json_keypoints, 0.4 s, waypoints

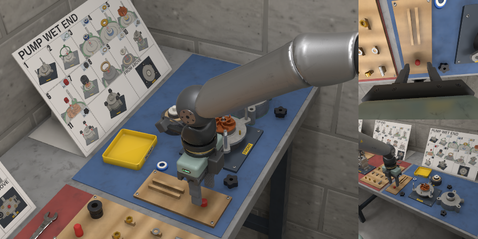R 456 -45 912, 0 0 -100, -1 -100 0, 46. Camera 71 607 1714, 43 -65 -62, -87 -49 -8
{"arm": {"points": [456.8, -45.5, 1032.2, 456.6, -12.0, 912.3, 456.2, -78.2, 912.1]}}

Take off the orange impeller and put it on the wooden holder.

{"arm": {"points": [470.2, -98.7, 1098.6, 470.0, -51.6, 978.7, 469.5, -145.1, 978.4]}}
